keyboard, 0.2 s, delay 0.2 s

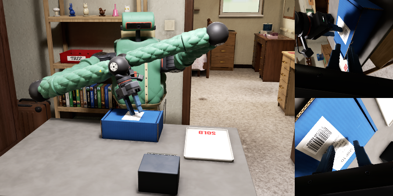R -53 441 1219, 36 88 -30, 67 -47 -58, 42. L -101 386 1405, 15 44 -88, 9 88 46, 16. Base. Camera 550, 0 30 95, 100 1 0

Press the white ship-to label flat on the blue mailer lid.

R> d4 f1 w25 L> r1 w1
